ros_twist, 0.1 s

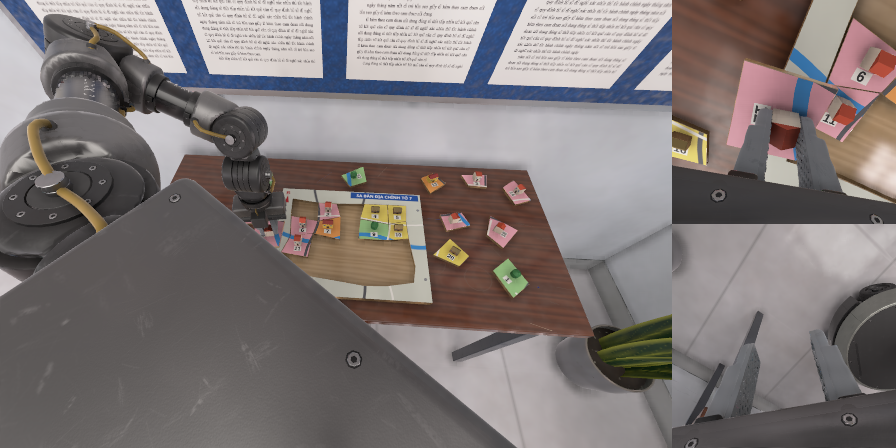R 400 -497 882, 0 0 -100, -100 6 0, 44. L 281 418 859, 0 0 -100, 71 -70 0, 21. Base. Head 40 57. Camera 104 45 1469, 41 35 -84, 64 -77 0

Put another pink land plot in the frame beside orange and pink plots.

right_twist: {linear: {x: 0.000, y: 0.000, z: 0.000}, angular: {x: 0.00, y: 0.00, z: 0.00}}
right_gripper: {position: 0.044}
left_twist: {linear: {x: 0.108, y: -0.130, z: -0.004}, angular: {x: -0.04, y: 0.06, z: 1.62}}
left_gripper: {position: 0.013}
cmd_vel: {linear: {x: 0.000, y: 0.000}, angular: {z: 0.00}}
head: {pan: 0.00, tilt: 0.00}
